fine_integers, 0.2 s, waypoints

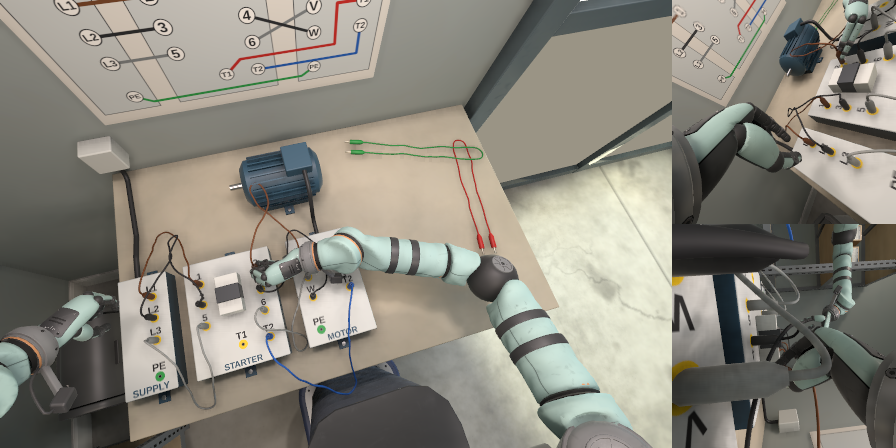R 499 169 88, 45 60 -66, -43 80 43, 0, tips 5 32 103, 14 49 106, 6 38 53. L 460 418 178, 1 0 -100, -88 48 0, 10, tips 13 -23 104, 13 -55 106, 6 -37 62. Base. Camera 331 86 781, 30 -14 -94, -27 -96 6
49931,16922,8798,-3829,23937,7591,0,549,3201,10322,1428,4936,10559,564,3761,5258,45974,41822,17813,-15955,27006,-38,1028,1279,-2295,10436,1269,-5507,10550,556,-3658,6225,0,0,0

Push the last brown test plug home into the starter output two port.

49918,17002,8517,-3822,23955,7592,37,1278,5408,9309,1721,2618,9432,562,3752,5289,46003,41837,17794,-15896,27120,-56,1079,1273,-2302,10435,1264,-5490,10550,553,-3664,6241,-21,83,1
